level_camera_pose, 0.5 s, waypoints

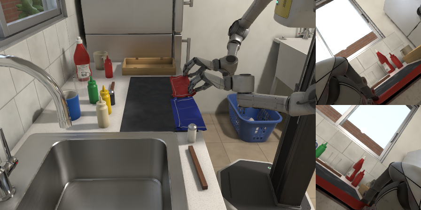R 152 466 1205, -73 68 3, -68 -73 3, 0, tips 17 43 133, 24 57 136, 6 57 134, -11 53 132. L 157 466 1015, -72 68 14, 67 73 -12, 0, tips 17 -43 136, 26 -55 136, 6 -54 137, -11 -51 131. Base. Camera 1400, 0 47 88, 100 0 0
R538617551427568503432427503000t500500500i500500500m500500500r500500500 L539617504428568514567573488000t500500500i500500500m500500500r500500500 B500500500

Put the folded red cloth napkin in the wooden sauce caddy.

R537613552430572503428430503000t501509497i499493497m500497499 L539613504432572513571569487000t502482494i497510497m500507497
